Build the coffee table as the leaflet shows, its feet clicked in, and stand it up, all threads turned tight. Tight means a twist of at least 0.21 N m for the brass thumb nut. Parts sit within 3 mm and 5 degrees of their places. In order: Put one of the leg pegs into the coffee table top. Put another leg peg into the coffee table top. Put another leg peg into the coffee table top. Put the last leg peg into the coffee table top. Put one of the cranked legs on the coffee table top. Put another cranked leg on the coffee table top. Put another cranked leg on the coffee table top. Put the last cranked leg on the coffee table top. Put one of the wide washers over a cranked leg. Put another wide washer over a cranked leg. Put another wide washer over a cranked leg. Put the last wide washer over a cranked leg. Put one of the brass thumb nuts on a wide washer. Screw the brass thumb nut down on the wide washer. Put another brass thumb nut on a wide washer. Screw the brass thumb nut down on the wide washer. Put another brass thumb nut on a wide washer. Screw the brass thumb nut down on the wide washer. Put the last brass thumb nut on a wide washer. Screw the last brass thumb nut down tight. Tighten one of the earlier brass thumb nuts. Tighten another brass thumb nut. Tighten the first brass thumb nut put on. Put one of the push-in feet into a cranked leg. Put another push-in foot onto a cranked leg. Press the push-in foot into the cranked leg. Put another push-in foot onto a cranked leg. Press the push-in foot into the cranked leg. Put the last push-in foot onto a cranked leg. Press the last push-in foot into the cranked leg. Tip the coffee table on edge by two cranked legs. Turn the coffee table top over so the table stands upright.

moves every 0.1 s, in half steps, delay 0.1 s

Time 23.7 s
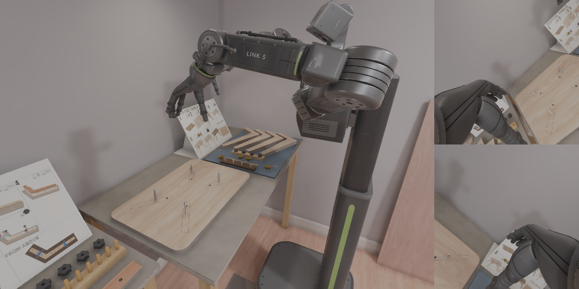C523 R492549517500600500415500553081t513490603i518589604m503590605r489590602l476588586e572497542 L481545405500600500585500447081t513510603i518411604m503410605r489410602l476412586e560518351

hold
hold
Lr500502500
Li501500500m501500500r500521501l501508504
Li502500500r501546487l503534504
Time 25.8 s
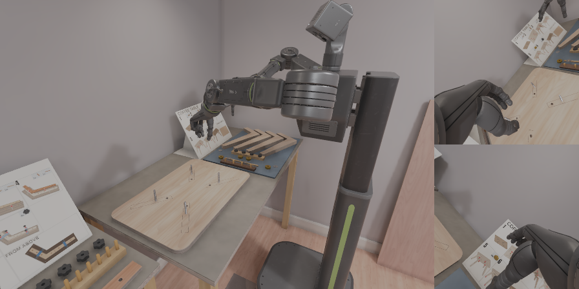C523 R515583552466594505410466527081t513490603i518589604m503590605r489590602l476588586e605522583 L490578448501600506566504425023t513479605i520443606m505443605r492467556l482467550e535530356

R626574568510498519500e707630547 L525586620503514503500i500501500m500501500
R632566561509500516500 L525586622502512500500t501492497i500506498m500506498r500500499e379684613
R637560556509500514500 L527584622502510502500t500498500i500501500m500501500r500499500e397682635
R640558553510500512500 L528582627500510502500t500493498i500504499m500503499r500500499
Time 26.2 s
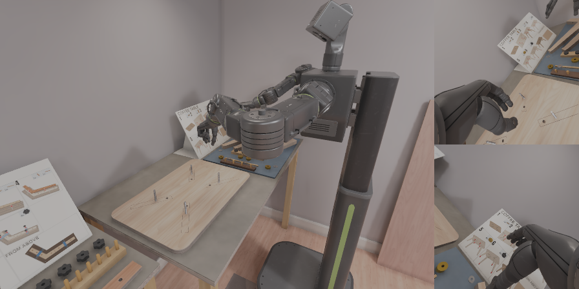C523 R538595564456589509414455524081t513490603i518589604m503590605r489590602l476588586e635541589 L494592470501600507560505420014t513474603i520448605m505447604r492466555l482467550e518555369

R640556551510500512500 L530582627498510502500t501488496i499506498m500505498r500500498l501500498
R632552545508500512500e693528423 L532582628498510502500t500502501i500498501m500499501r500500501l501500500
R590536528e630510436 L534582628498510502500i500496501m500497501r500500501
R545518512e574498459 L536580628496508501500i501495501e469578671
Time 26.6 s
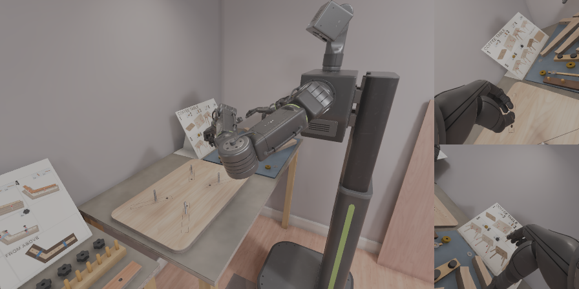C523 R558603572449585513418448522081t513490603i518589604m503590605r489590602l476588586e659547582 L498604489501600507556505417009t513470603i519449605m505448605r492466555l482467549e511572385

R510504502e535496479 L538580629495508503500e477560673
L540578629495508503500
L544576630493508503500
L545572624493506503500
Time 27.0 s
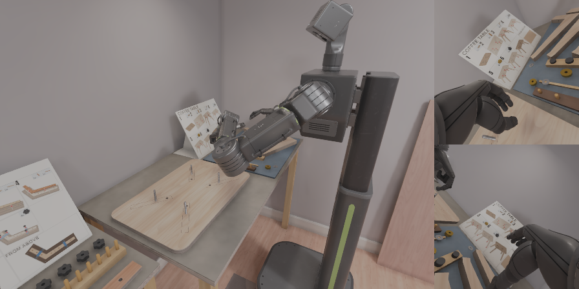C523 R561605573450585513417448522081t513490603i518589604m503590605r489590602l476588586e666547578 L505617512501600504552503415017t513476605i520446605m505445605r492466555l483467550e508584408

L543574614493506503500
L537574596
L524568560498504502500
L512556529
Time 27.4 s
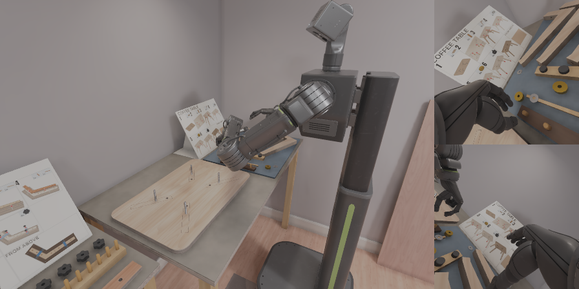C523 R562604573450585513417448522081t513490603i518589604m503590605r489590602l476588586e666547578 L512630532501600500550500413017t513476605i520446605m505445605r492466555l483467550e512591430

L503538507
hold
hold
hold
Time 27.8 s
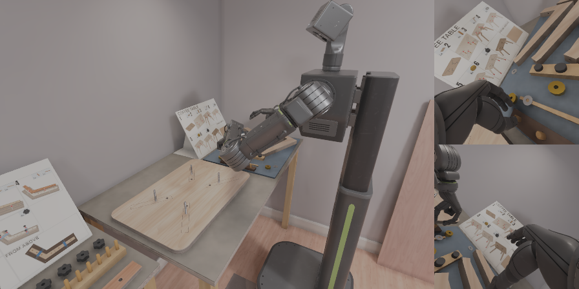C523 R561604573450585513417448522081t513490603i518589604m503590605r489590602l476588586e666547578 L513635534500600500549500413017t513476605i520446605m505445605r492466555l483467550e514594434

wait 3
L499502494
hold
L499502494
hold
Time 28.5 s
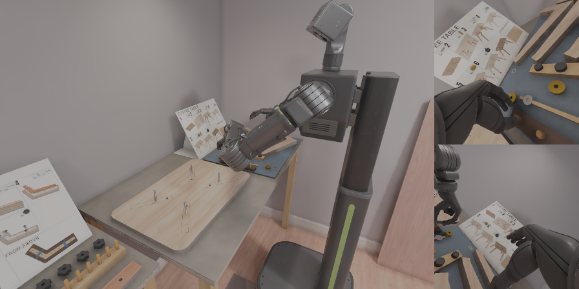C523 R561604573450585513417448522081t513490603i518589604m503590605r489590602l476588586e666547578 L513636534500600500549500413017t513476605i520446605m505445605r492466555l483467550e514594434

L499502496
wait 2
L497516493
L496530491
L496542491e512506529
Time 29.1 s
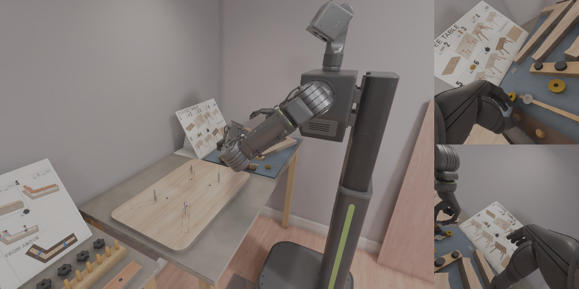C523 R561604573450585513417448522081t513490603i518589604m503590605r489590602l476588586e666547578 L512637533500600500549500413017t513476605i520446605m505445605r492466555l483467550e514594433

L497542493
L499530496
hold
hold
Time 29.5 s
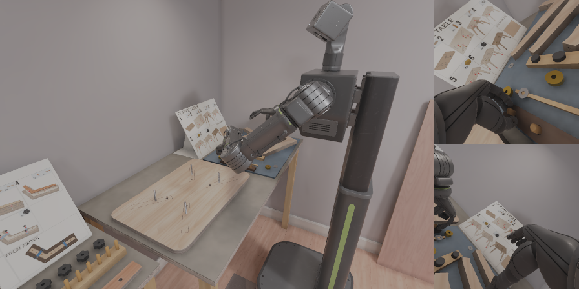C523 R561604573450585513417448522081t513490603i518589604m503590605r489590602l476588586e666547578 L512643533500600500549500413017t513476605i520446605m505445605r492466555l483467550e515595433

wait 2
Lt500494500i500504500m500505500
hold
Lt500494500i500504500m500505500
Lt500495500i500505500m500505500
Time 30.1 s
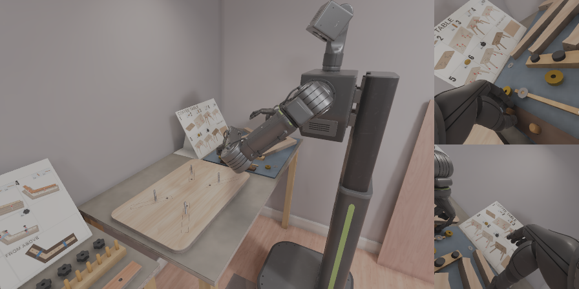C523 R561604573450585513417448522081t513490603i518589604m503590605r489590602l476588586e666547578 L512643533500600500549500413011t513472605i520448605m505449605r492466555l483467550e516595433

Lt500495500m500505500
Li500505500m500505500
Lt500496498i499501499m500501499
Lt500491497i499503499m500502498r500500499l500500499
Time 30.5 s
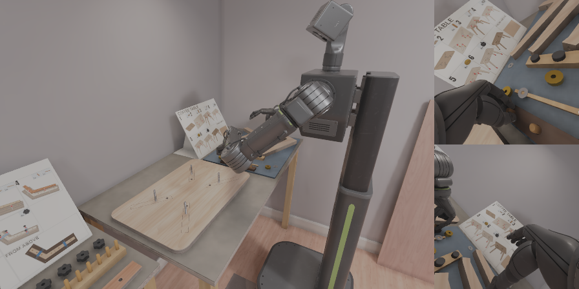C523 R561604573450585513417448522081t513490603i518589604m503590605r489590602l476588586e666547578 L512643533500600500549500413003t513469606i521452606m506453606r492466555l483467550e515595433

Lt501489495i499503498m499503497r500500497l500500498
Lt501490496
Lt501491497i499505498m500505498l500500498
Lt500493498i498507498m500503499r500500498l500500498
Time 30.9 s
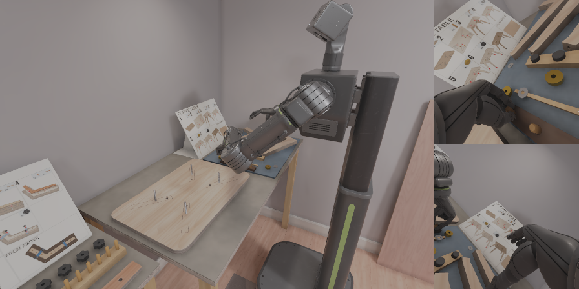C523 R561604573450585513417448522081t513490603i518589604m503590605r489590602l476588586e666547578 L512643533500600500549500413001t513466604i521451605m505454604r492466553l482467548e516595433

Lm500502500r500500498
hold
Lr500500498l501499498
hold
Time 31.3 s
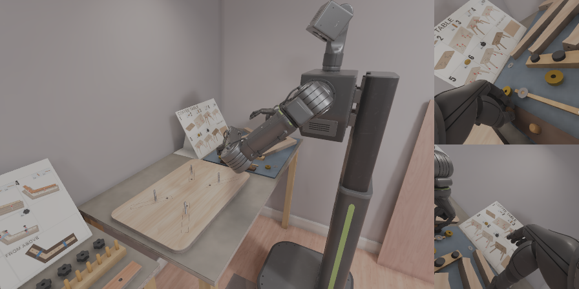C523 R561604573450585513417448522081t513490603i518589604m503590605r489590602l476588586e666547578 L512643533500600500549500413001t513466604i520451606m505455605r492467551l482467546e516595433

L499494496
L499452496r500499498l500500498
L494410490500498500500
L473398464500490500500
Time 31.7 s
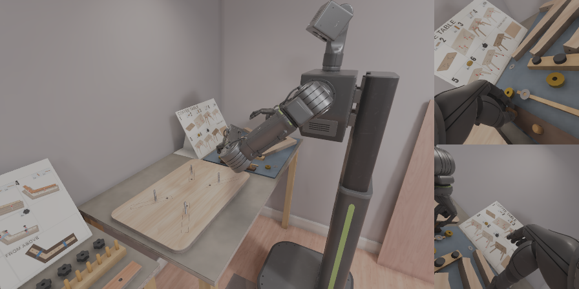C523 R561604573450585513417448522081t513490603i518589604m503590605r489590602l476588586e666547578 L512639533500600500549500413001t513466604i520451606m505455605r492466549l482466544e515594433

L449416432500482500500
L427450404500474500500r499499499l500499500e476474452
L412478387500470500500
L407494382500468500500
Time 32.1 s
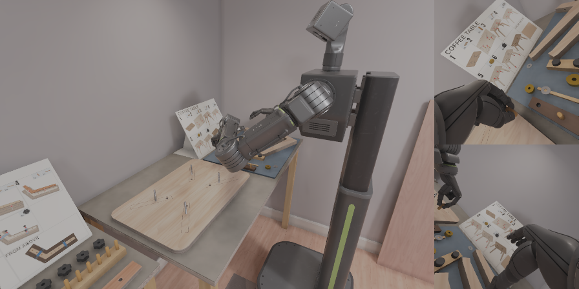C523 R561604573450585513417448522081t513490603i518589604m503590605r489590602l476588586e666547578 L503625522500600500559500419001t513466604i520451606m505455605r492465548l482465543e510590425

L405502379498466500500
L407502380498466500500
L405504379500466500500
L405502379500468500500e498472442
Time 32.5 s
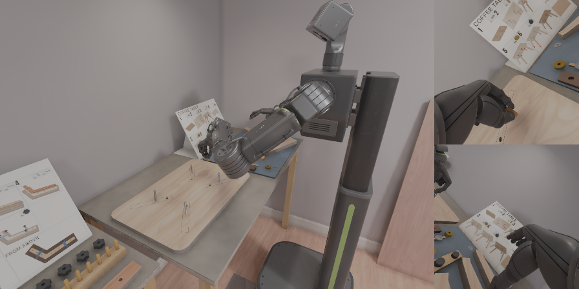C523 R561604573450585513417448522081t513490603i518589604m503590605r489590602l476588586e666546578 L487625501500600500574500432001t513466604i520451606m505455605r491465547l482465543e509586408

L407504380500468500500e499470447
L407502380498466500500e500468453
L407502380498466500500
L407502380500466502500
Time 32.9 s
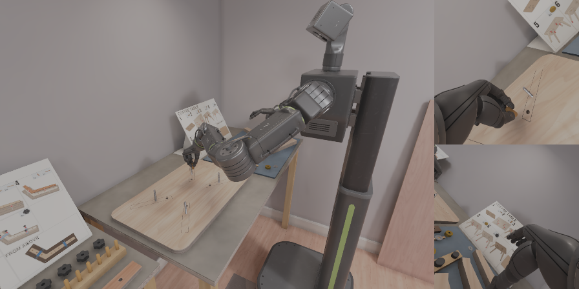C523 R561604573450585513417448522081t513490603i518589604m503590605r489590602l476588586e666547578 L471624481500600500585500448001t513466604i520451606m505455605r491465547l482465543e510579393

L407504380500468502500
L407506380500468502500
L410516386500468500500
L431554411500476500500i498508497r500499499
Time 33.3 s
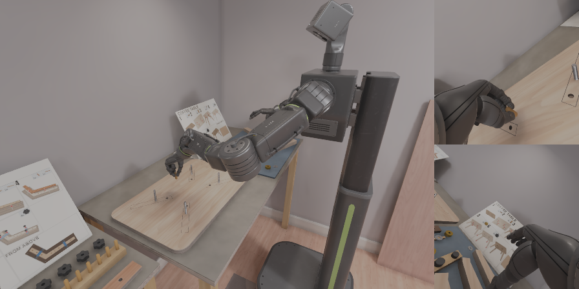C523 R561604573450585513417448522081t513490603i518589604m503590605r489590602l476588586e666546578 L454625461500600500594500466001t513466604i520451606m505455605r491465547l482465543e512574384

L457588444498484500500
L480582471
hold
hold
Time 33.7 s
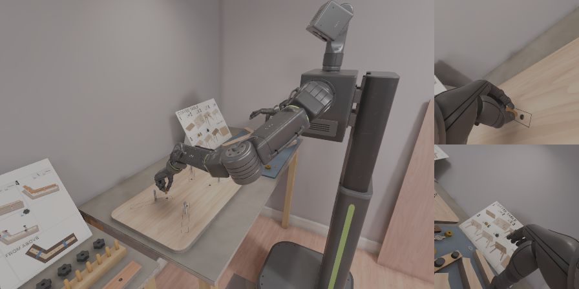C523 R561604573450585513417448522081t513490603i518589604m503590605r489590602l476588586e666546578 L447636451500600500597500475001t513467604i520452605m505455605r491464547l482465543e513576384

L502508498
hold
hold
hold
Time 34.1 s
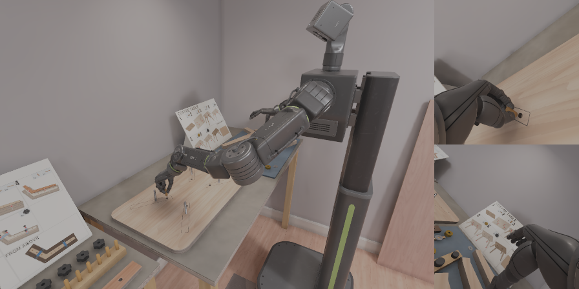C523 R561604573450585513417448522081t513490603i518589604m503590605r489590602l476588586e666546578 L447637451500600499597500475001t513467604i520452605m505455605r491464547l482465543e514577384

hold
L498504500
hold
L498504500
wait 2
L500506498
L500510498
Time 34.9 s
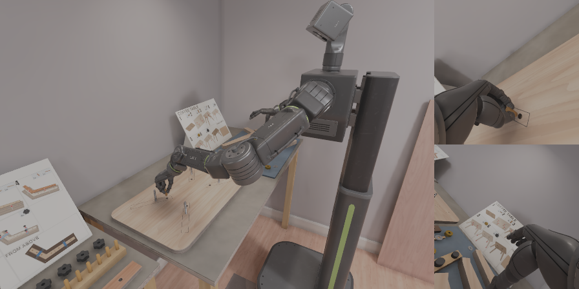C523 R561604573450585513417448522081t513490603i518589604m503590605r489590602l476588586e666546578 L447637452500600499597500475001t513467604i520452605m505455605r491464547l482465543e514577385

L500514498
L500516498t501493498m501500500
L500518498
L500518498
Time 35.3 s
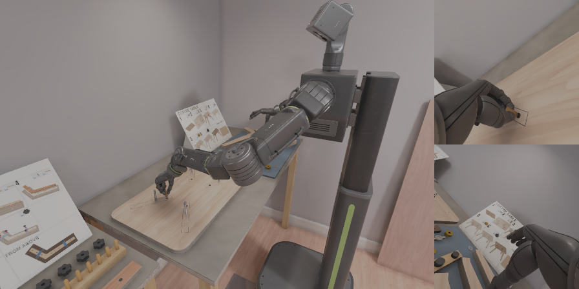C523 R561604573450585513417448522081t513490603i518589604m503590605r489590602l476588586e666546578 L447639452500600499597500475001t513467604i520452605m505455605r491464547l482465543e514578385

L500518498502500500500
L500518500e496504511
L500518498
L500518498
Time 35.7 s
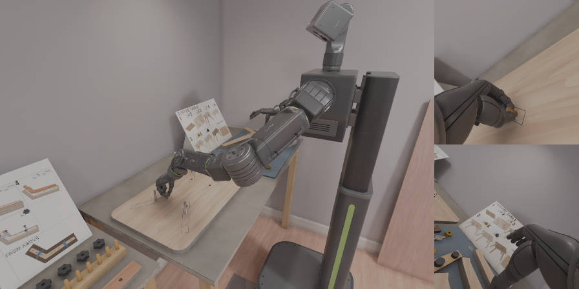C523 R561604573450585513417448522081t513490603i518589604m503590605r489590602l476588586e666546578 L447642452499600500597501475001t513467604i520452605m506454605r491464547l482465543e514579386

L500518498
L498514498
hold
hold
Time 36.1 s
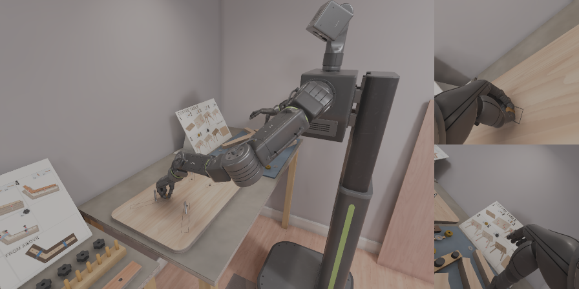C523 R561604573450585513417448522081t513490603i518589604m503590605r489590602l476588586e666546578 L447644452499600500597501475001t513467605i520452605m506454605r491464547l482465543e514579386

Li499506498m500501500
Lt500497499i500503499
Lt500501500i500499500m500499500
hold
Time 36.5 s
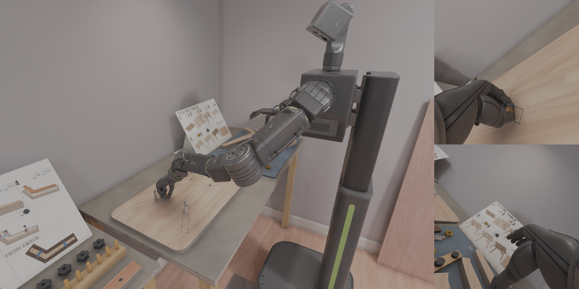C523 R561604573450585513417448522081t513490603i518589604m503590605r489590602l476588586e666546578 L447644452499600500597501475002t513467605i520451605m505455605r491464547l482465543e514579386

Lt500502500i499498500m500497500
Lt500502500i499498500m500497500
Lt500504500i500496500m500495500
Lt500507500i500494500m500493501r500501503l500501501
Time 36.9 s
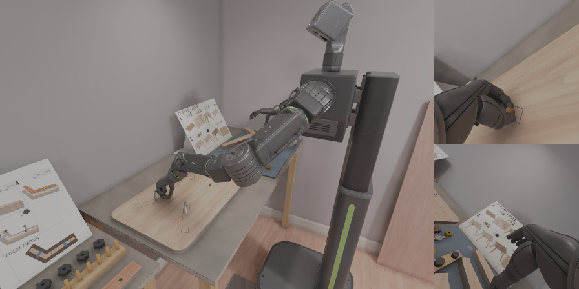C523 R561604573450585513417448522081t513490603i518589604m503590605r489590602l476588586e666546578 L447644452499600500597501475007t512470605i519449606m505452605r491464547l482465543e514579386

Li500497500l501502503
Lt500504500r500502506l500502505
Lm500499500l500501503
L500490498r500500503
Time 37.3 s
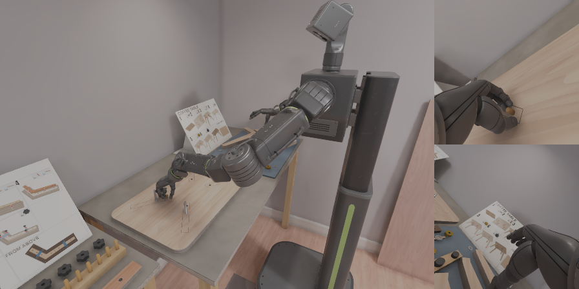C523 R561604573450585513417448522081t513490603i518589604m503590605r489590602l476588586e666546578 L447644452499600500597501475018t512476605i520445606m505446606r491466552l482467547e514579386

L500470498r500500502l500500501
L500444500r500500502
L502424502500502498500l501500501
L522424529501506494500l501500501
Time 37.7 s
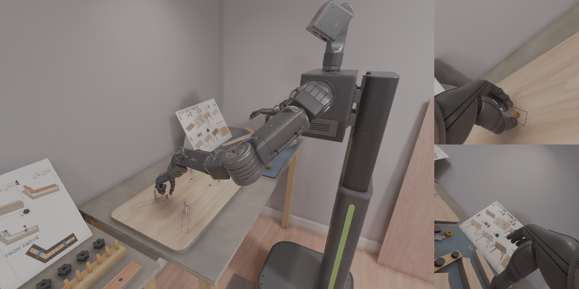C523 R561604573450585513417448522081t513490603i518589604m503590605r489590602l476588586e666546578 L447637452499600500597501475018t512476605i520445606m505446605r492466554l482467548e514577385

L551438566502512490500r500500501l501500501
L575458600503518486500l500500501
L590474615503522484500l500500501e476522562
L597484621505526485500e476528573
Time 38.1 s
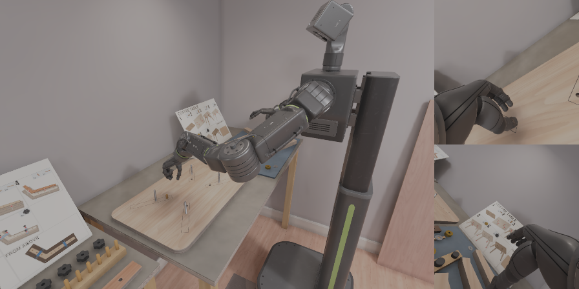C523 R561604573450585513417448522081t513490603i518589604m503590605r489590602l476588586e666546578 L456627464505600501595496468018t512476605i520445606m505446605r492466555l482467549e512575385

L601488622505528487500e476530581
L603490620507530487500
L606492617506532489500
L611496612506534493500e480520594
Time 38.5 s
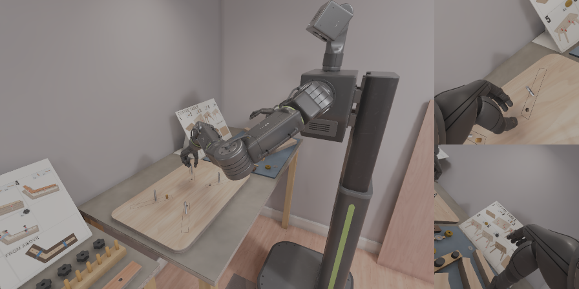C523 R561604573450585513417448522081t513490603i518589604m503590605r489590602l476588586e666547578 L476624488513599502586489451018t512476605i520445606m505446605r492466556l482467550e509580398

L616500609507538497500e481518596
L621506604505540503500e489522600
L626514601505542507500
L626518599503542513500
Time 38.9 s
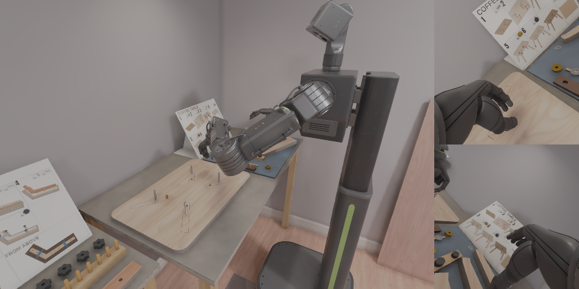C523 R561604573450585513417448522081t513490603i518589604m503590605r489590602l476588586e666547578 L494624505513599502575491434018t512476605i520445606m505446605r492466556l482467550e507582406

L626522597503542515500
L621530592501540516500
L611536583501536516500
L583544561501526513500e529528600
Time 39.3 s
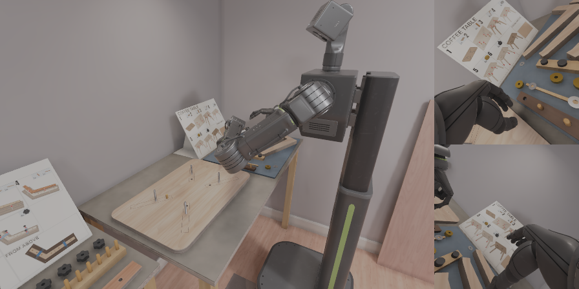C523 R562604573450585513417448522081t513490603i518589604m503590605r489590602l476588586e666547578 L515628522505600500557497418018t512476605i520445606m505446605r492466556l482467550e509589421

L548548533
L520540511502506502500
hold
hold
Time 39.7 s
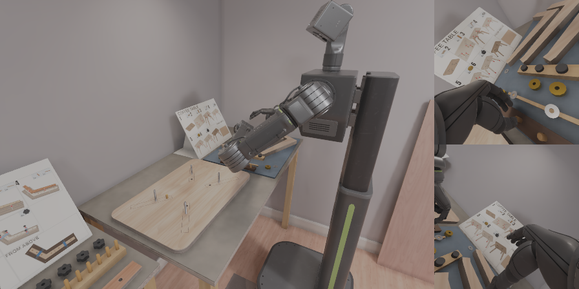C523 R561604573450585513417448522081t513490603i518589604m503590605r489590602l476588586e666547578 L524635528500600500550500413018t512476605i520445606m505446605r492466556l482467550e513593430

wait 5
L499500496
hold
hold
L499502496
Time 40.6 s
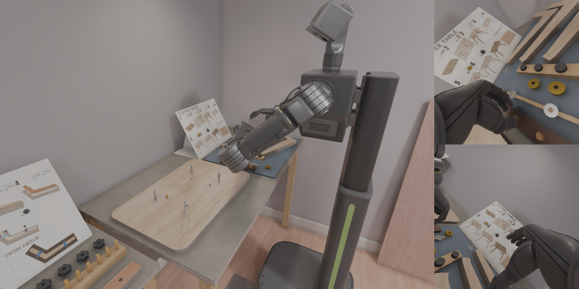C523 R561604573450585513417448522081t513490603i518589604m503590605r489590602l476588586e666547578 L524636528500600500549500413018t512476605i520445606m505446605r492466556l482467550e513593430

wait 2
L497516493
L494530489
L494542489
L496544491
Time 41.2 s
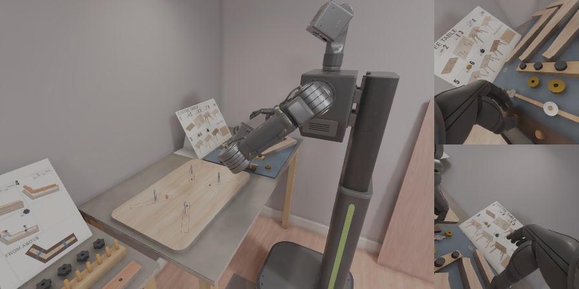C523 R561604573450585513417448522081t513490603i518589604m503590605r489590602l476588586e666547578 L523638527500600500549500413018t512476605i520445606m505446605r492466556l482467550e513594429

L499532494
hold
hold
hold
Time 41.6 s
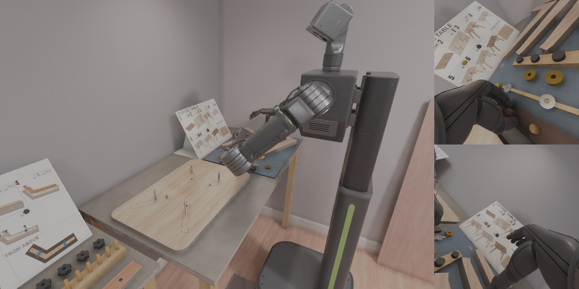C523 R561604573450585513417448522081t513490603i518589604m503590605r489590602l476588586e666547578 L523643527500600500549500413018t512476605i520445606m505446605r492466556l482467550e515595428

L498502498
hold
Lt500494500i500506500m500505500
hold
Lt500494500i500506500m500505500
Lt500495500i500507500m500506500
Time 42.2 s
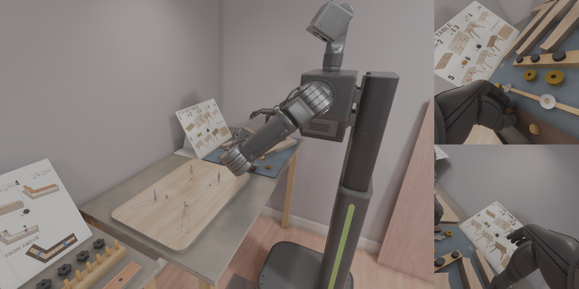C523 R561604573450585513417448522081t513490603i518589604m503590605r489590602l476588586e666547578 L523643527500600500549500413009t512471605i520450606m505450605r492466556l482467550e515595428

Lt500495500i500506500m500505500
Lt500499500i500507500m500506500
Lt501495498i500503498m500502498
Lt501489496i499504497m499503497r500500498l500500498
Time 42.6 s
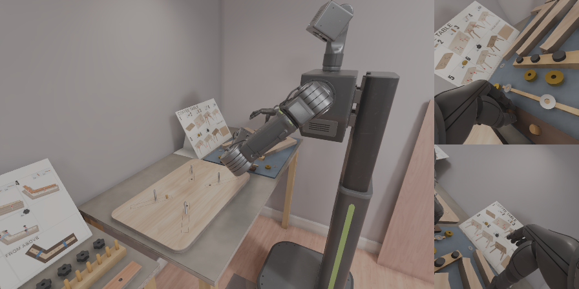C523 R562604573450585513417448522081t513490603i518589604m503590605r489590602l476588586e666547578 L523643527500600500549500413004t512471605i520455606m506454606r492466556l482467550e515595428

Lt501487496l501500498
Li499504498m500504498r500500497
Lt501491497i498505499l501500498
Lm500505498r500500498
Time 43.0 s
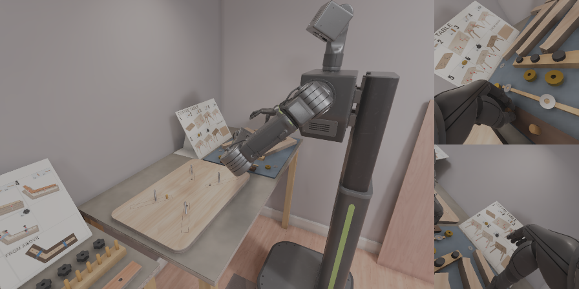C523 R561604573450585513417448522081t513490603i518589604m503590605r489590602l476588586e666547578 L523643527500600500549500413001t513467604i521454605m505453605r492466553l483467548e515595428

hold
Li499506498r500500498l500500498
L501494496
L499452496
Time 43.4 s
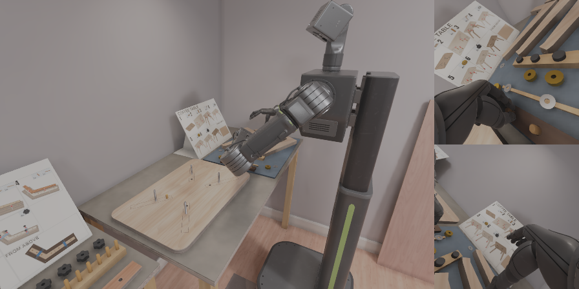C523 R561604573450585513417448522081t513490603i518589604m503590605r489590602l476588586e666547578 L523643527500600500549500413001t513468604i520454606m505453605r492466551l482467546e515595428

L491408492t500491497r500500498l500499498
L463398472e465454513
L431416448500498500500
L403450426r500499498l500499499
